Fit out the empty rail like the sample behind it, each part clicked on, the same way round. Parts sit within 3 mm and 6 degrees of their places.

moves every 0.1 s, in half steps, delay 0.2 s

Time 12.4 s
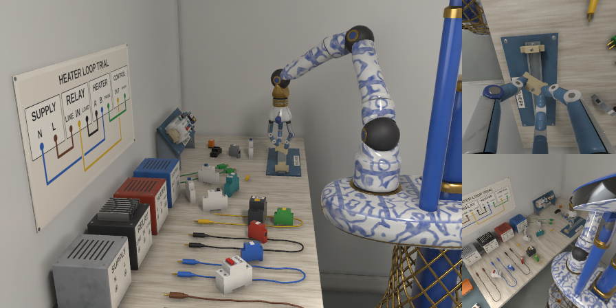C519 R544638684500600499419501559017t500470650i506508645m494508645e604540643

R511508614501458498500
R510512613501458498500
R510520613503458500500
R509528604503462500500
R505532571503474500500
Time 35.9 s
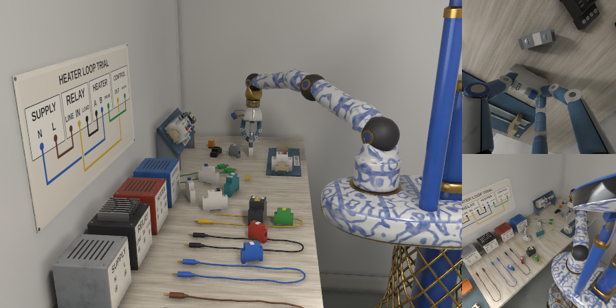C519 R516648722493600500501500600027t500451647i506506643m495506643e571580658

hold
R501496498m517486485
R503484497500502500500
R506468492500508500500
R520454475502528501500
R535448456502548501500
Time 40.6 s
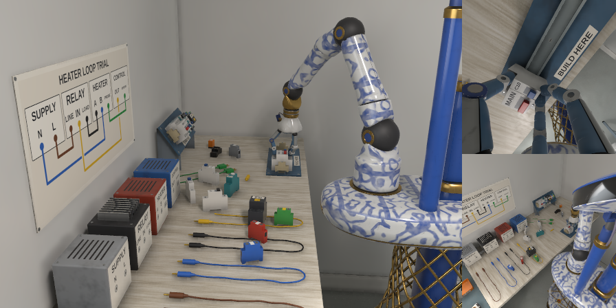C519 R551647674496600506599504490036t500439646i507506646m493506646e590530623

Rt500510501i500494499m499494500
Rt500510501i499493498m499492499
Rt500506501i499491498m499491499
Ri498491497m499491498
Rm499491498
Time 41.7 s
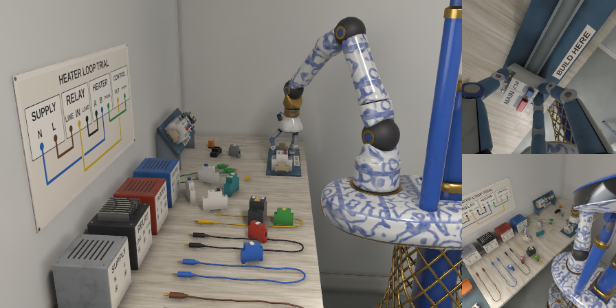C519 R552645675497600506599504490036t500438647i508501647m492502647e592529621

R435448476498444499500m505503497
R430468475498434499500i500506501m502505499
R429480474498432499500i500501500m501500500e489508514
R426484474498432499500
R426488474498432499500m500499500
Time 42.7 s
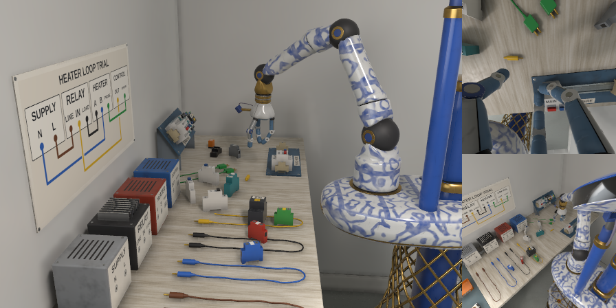C519 R520631662496600500558502582036t500438647i507504647m492505647e583533624

R424498473500432500500e463532524
R426500474501432498500e461534523
R427502472501432498500e457538519
R426504471501432498500
R426504471500432500500
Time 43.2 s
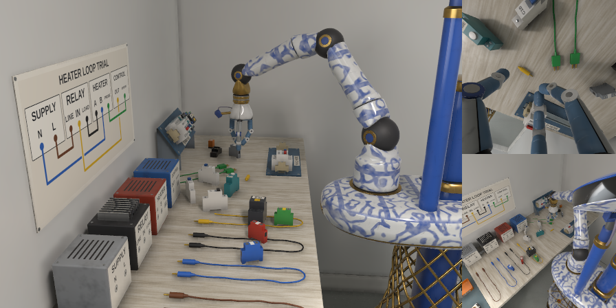C519 R501630655499600498499502600036t500438647i507504647m492505647e572541630

R427506472500432500500
R427508472502432501500
R426512474503434500500
R426518471503434500500
R430524472503436500500
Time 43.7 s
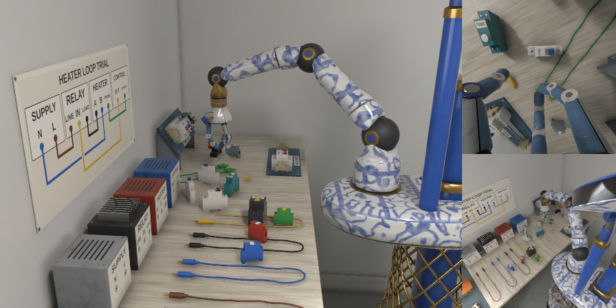C519 R481632647500600498441501581036t500438647i507504647m492505647e557555631

R449526480502452501500
R470522489500472500500
R488514496500488500500
hold
R500500500
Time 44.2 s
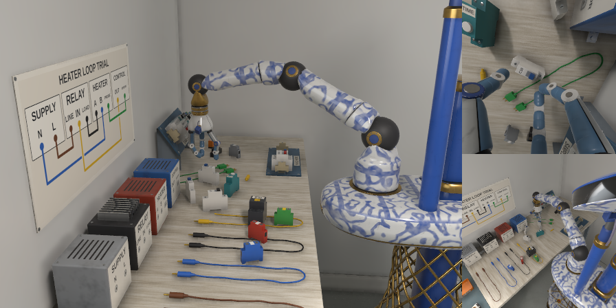C519 R468638642501600499413501549036t500438647i507504647m492505647e547566628

hold
hold
R503510497500500503500
R507522495
R507536495
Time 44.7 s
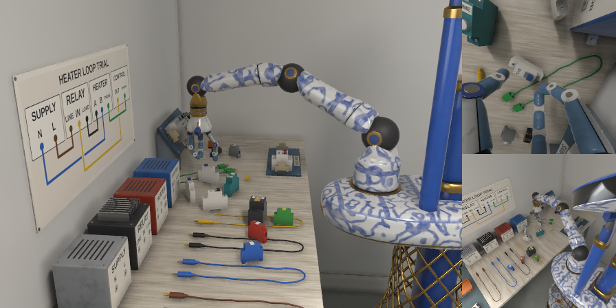C519 R468638642501600500413501549036t500438647i507504647m492505647e547566628

R505542497e503510512
R503540497
R503530500
R500516500
hold
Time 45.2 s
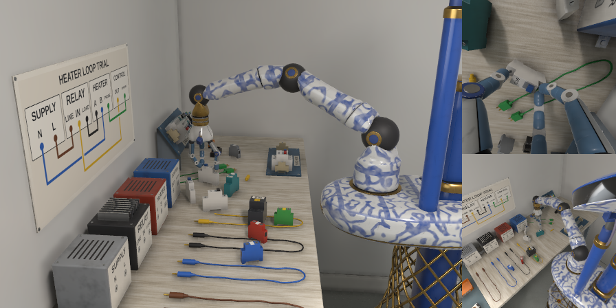C519 R469647641500600500413500549036t500438647i507504647m492505647e548567630

hold
hold
Rt500519500i489494491m511493491
hold
Rt500515499i490495491m511494491
Rt500522497i489494490m511494490
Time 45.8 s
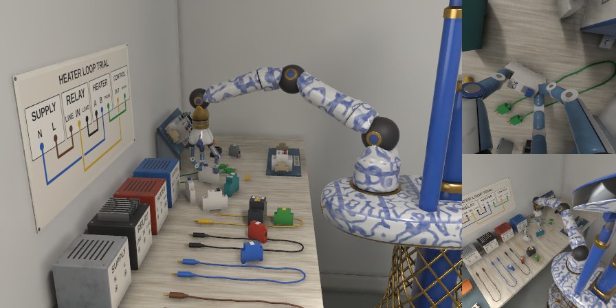C519 R469649641500600500413500549028t500446648i506503644m494503644e548567630

Rt500528495m512493490
Ri488493490
Rt500525495i487490489m513490489
Ri482485484m517485484
hold
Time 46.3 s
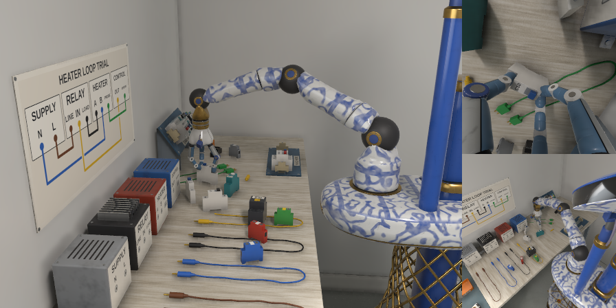C519 R469649641500600500413500549028t500452647i506507643m495507643e548567630

hold
R502482501500502500500
R509464505500508500500
R530446514500526500500
R552442524500548500500
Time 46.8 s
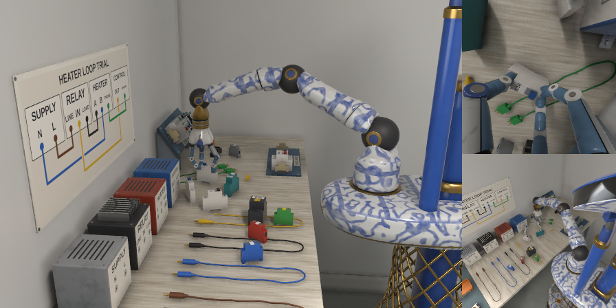C519 R469646641500600500414500550027t500451647i506506643m495506643e549566630

R565446531500560500500
R569458532500564500500
R569468532500566500500e556446504
R571472534500566500500
R571476534500566500500
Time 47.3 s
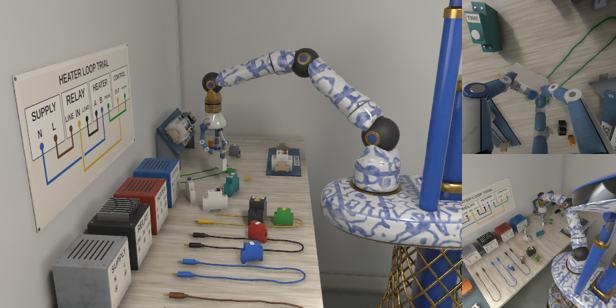C519 R484634648499600500445499584027t500451647i506506643m495506643e562550631

R571480534500568500500
R569482532498568499500
R571484534498566499500
R572486532500566497500
R572486532501566498500
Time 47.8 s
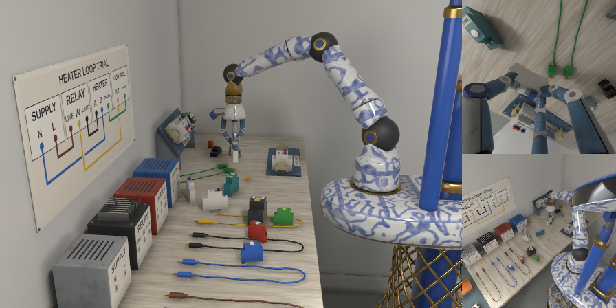C519 R502629657499600500503500600027t500451647i506506643m495506643e575539628

R571488534500568500500e537476489
R571490534500566500500e536480490
R571492534498566499500e532482489
R572492532498566499500e528484487
R571492534501568498500e526484487
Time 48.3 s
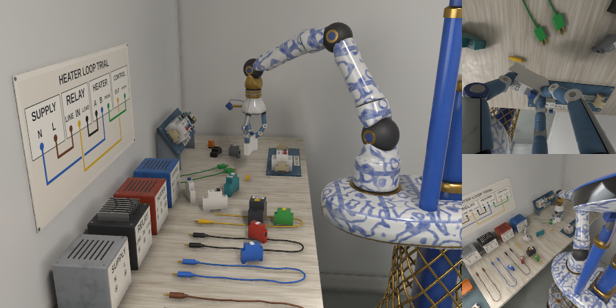C519 R522626667500600500565500576027t500451647i506506643m495506643e584532624

R571494534501568498500
R570496531500566500500
R572500532500566500500
R571502534500566500500
R566512533498564499500
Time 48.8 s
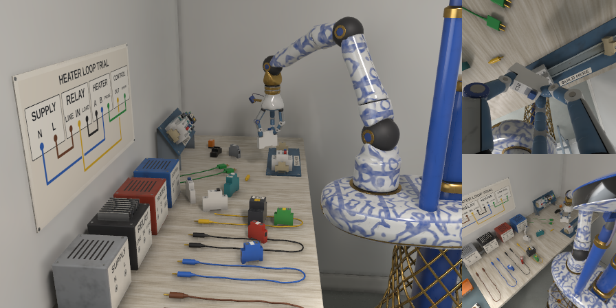C519 R539625675500600500595500531027t500451647i506506643m495506643e591529621

R550544524498548499500
R530576514501528498500
R513574506501512498500
R504552501
R501524498e500508513
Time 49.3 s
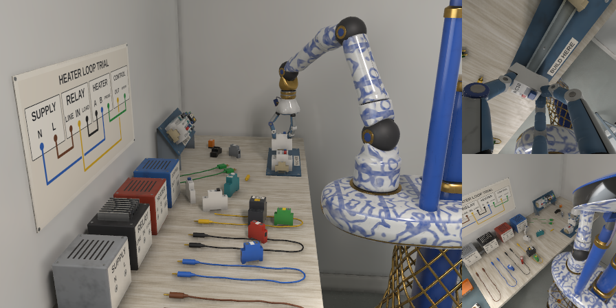C519 R552636681501600499599499489027t500451647i506506643m495506643e590531625

hold
hold
hold
R500500500
hold
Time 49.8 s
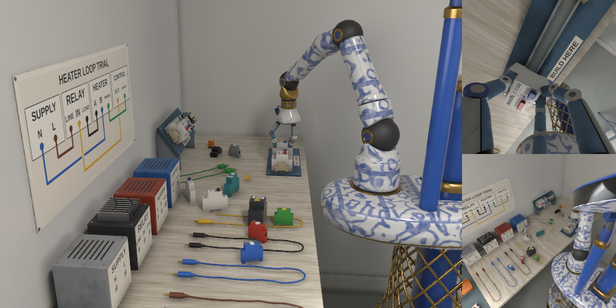C519 R552641681501600499599499488027t500451647i506506643m495506643e590532627

R500504497500500503500
R499514492501502506500
R500522490501502506500
R500528490501500506500
R499530492501500506500
R499528494
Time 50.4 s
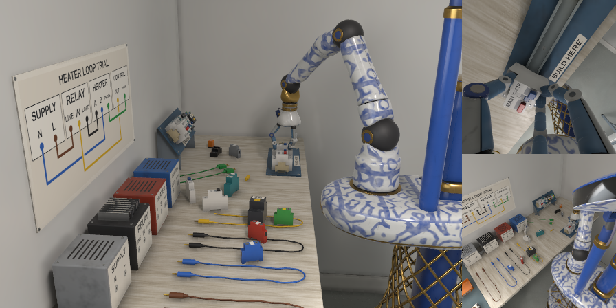C519 R552644680498600500599502487027t500451647i506506643m495506643e591532628

R498524499
R500526500t500524495
R499528502
hold
R497520500
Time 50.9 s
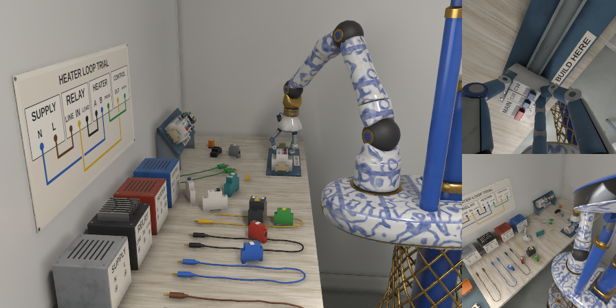C519 R552648679494600501599506488027t500450646i505506642m495506642e591532629

R497510500
R497500500
R497494500
R498492499
R500492500
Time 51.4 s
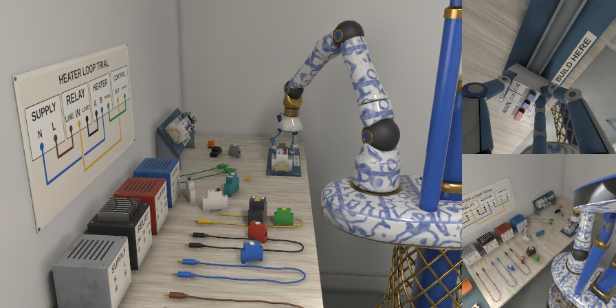C519 R552648679495600500599505488027t500450646i505506642m495506642e591533628

hold
R500498500
hold
R500494500
R500484500
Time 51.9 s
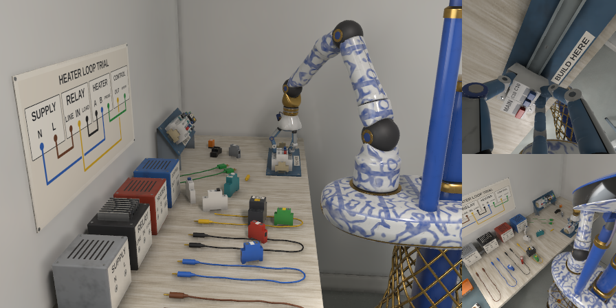C519 R551647679496600500599504487027t500451646i505506642m495506642e590532628

R500476500
R500472500
R500478500
R500488500
hold
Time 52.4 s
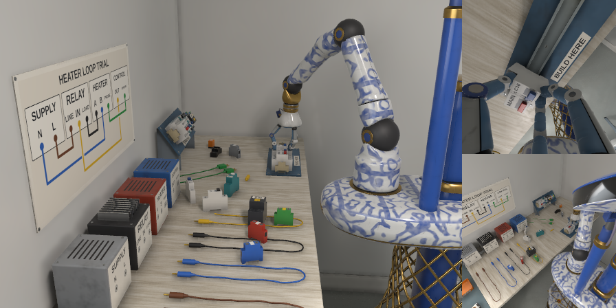C519 R551642679496600500599504487027t500451646i505506642m495506642e592531625

hold
hold
R501512498
R501526498502498501500
R501532498
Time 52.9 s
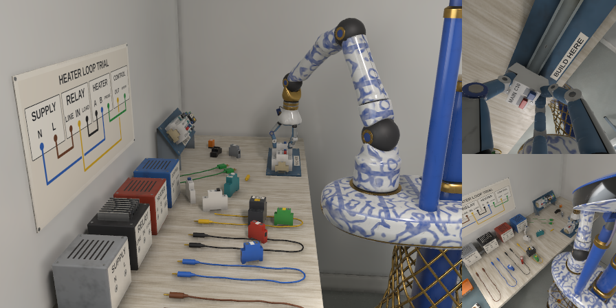C519 R552642679496600500599504487027t500451646i505506642m495506642e591531626

R501532498
R500528500
R500526500e501510518
R500530500500500500500e499512520
R500536500
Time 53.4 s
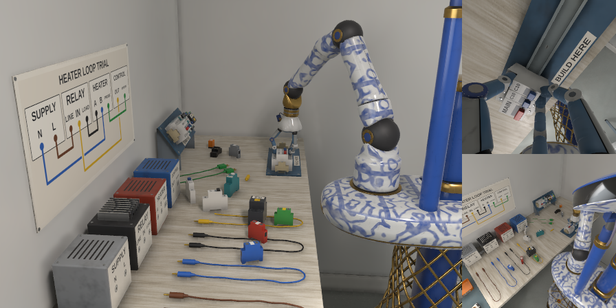C519 R552648679494600501599506488027t500450646i505506642m495506642e591532628

R497536500
R497534500
R497522500
R497510500
R497500500
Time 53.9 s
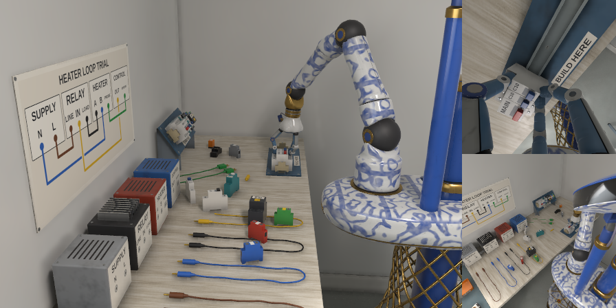C519 R552648679492600502599508489027t500450646i505505641m495505641e592532629

R498494499
hold
R500496500
R500496500
hold
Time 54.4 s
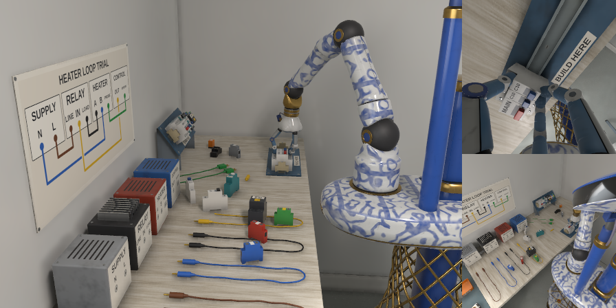C519 R552648679495600501599505488027t500450646i505506642m495506642e591532628

Rt500504500i496494501m504494501
Rt500490500i500497503m500497503
Rt500480499i501498503m499498503
Rt500475497
Rt500490499m500499501
Rt500505501
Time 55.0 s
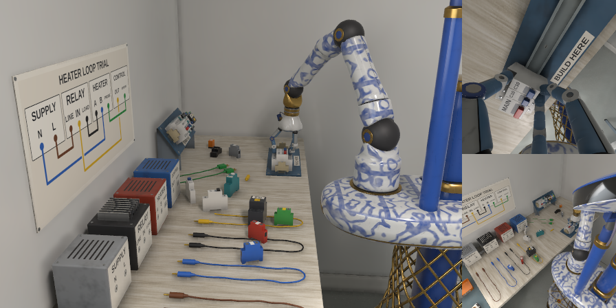C519 R552647679495600501599505488037t500436646i506505646m494505646e591532628

Rt500511502
Rm499498501
Ri500499500m498497501
Rm497496501
Rt500501500m496495501
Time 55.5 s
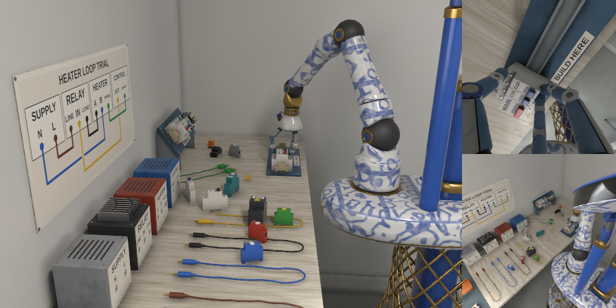C519 R552647679495600501599505488036t500438647i507505646m494505647e591532628

Rm495494501
Ri500499500m495493501
R497502500m494493501
R501492498
R502476494499498502500m494493500
R483450476500486500500m496495499
R460432457500472500500m501497497
R436440439500460500500m506498495
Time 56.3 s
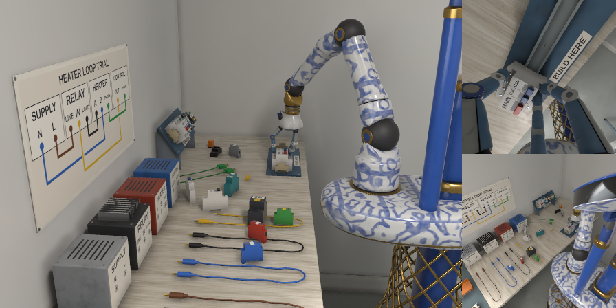C519 R553644678495600500599505490038t500438647i507504647m488502648e593530624

R428462427500454497500m506503499
R425478422500450497500m503504501
R422484422498450499500
R423490423498450499500
R425494422500450497500e477506497
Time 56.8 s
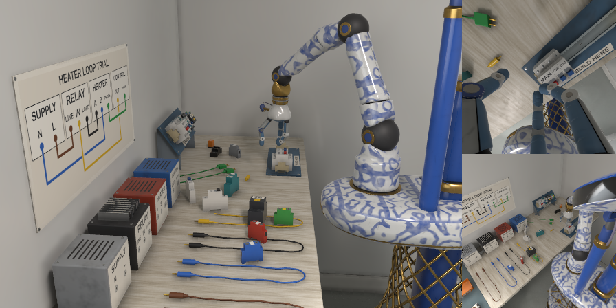C519 R536632660497600500596503528036t500438647i507504647m493503646e590527615

R423498420500448497500
R422500422500448500500
R422506422500450500500
R425510422500450500500
R425518422500450500500
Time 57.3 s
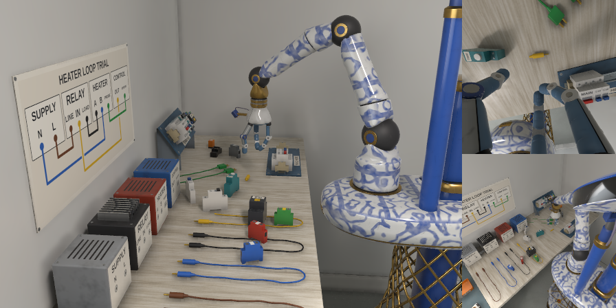C519 R516631640499600499573501568036t500438647i507504647m493504647e582529615

R429526428500454500500
R449530449502466501500
R473528470502480501500
R490516487
hold
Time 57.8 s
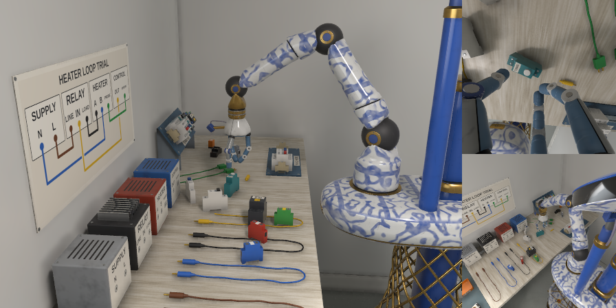C519 R499638622500600500541500591036t500438647i507504647m493504647e570535615

hold
hold
hold
R500510500
R502522501
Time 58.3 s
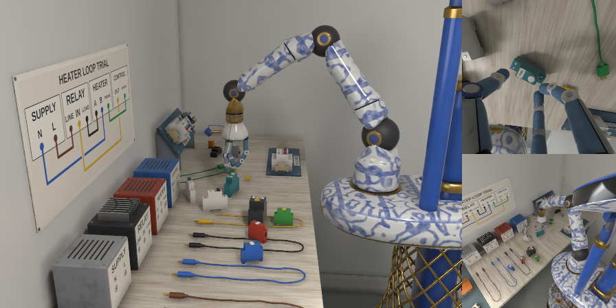C519 R499638621500600500541500591036t500438647i507504647m493504647e569535615

R502536501500498500500e489514514
R500542500
R500538500
R500528500
R500514500
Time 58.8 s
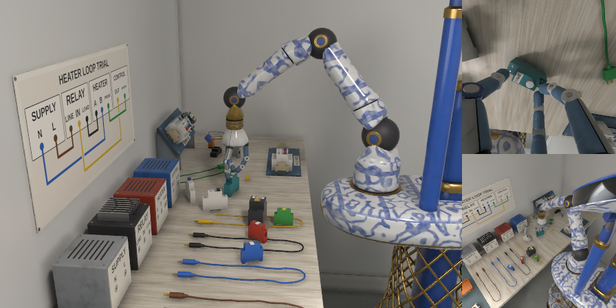C519 R499646622500600500540500592036t500438647i507504647m493504647e566538617

R500504500
hold
hold
Rt500513500i492495493m508496493
Rt500518500i489494491m511494491
Ri489494491m511495491
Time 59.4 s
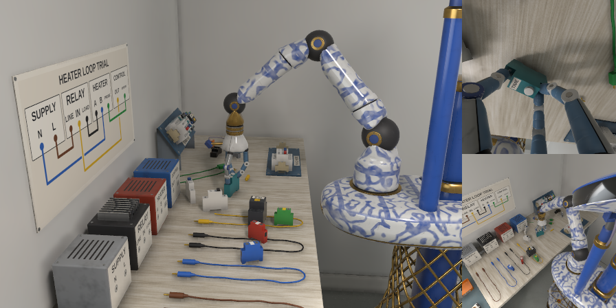C519 R499649621500600500540500592035t500439647i507504647m493504646e566539618

Rt500521498i488494490m511494490
Rt500530496i488494490
Rt500530495
Rt500527495m513491490
Ri483484484m518485484
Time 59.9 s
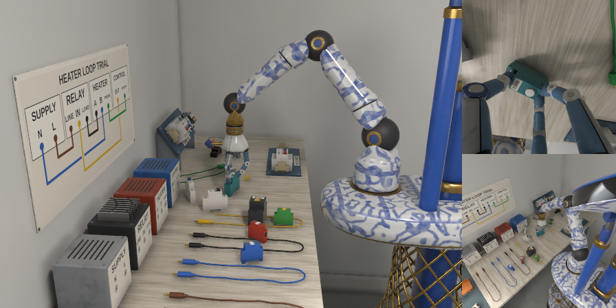C519 R499649621500600500540500592028t500452648i505507643m494507643e566539618

hold
hold
R502484501500502500500
R507464508500504500500
R525440530500516500500
